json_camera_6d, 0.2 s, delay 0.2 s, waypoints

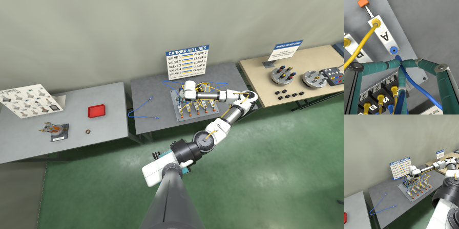R 72 -137 1123, -19 21 96, -66 -75 4, 3, tips 0 -10 199, 6 4 200, -5 4 199. Base. Head -28 69. Camera 1139, 0 -36 -93
{"arm": {"position": [0.072, -0.137, 1.123], "rotation": [-0.731, 0.621, -0.281, -0.655, -0.755, 0.037], "gripper": 0.003, "thumb": [0.000, -0.010, 0.199], "index": [0.006, 0.004, 0.200], "middle": [-0.005, 0.004, 0.199]}, "base": [0.000, 0.000, 0.000], "head": [-0.482, 1.200]}

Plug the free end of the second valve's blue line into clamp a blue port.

{"arm": {"position": [0.072, -0.134, 1.129], "rotation": [-0.732, 0.620, -0.282, -0.654, -0.755, 0.036], "gripper": 0.006, "thumb": [0.000, 0.003, 0.194], "index": [-0.010, -0.006, 0.192], "middle": [0.010, -0.006, 0.192]}, "base": [-0.001, 0.000, 0.000], "head": [-0.478, 1.200]}
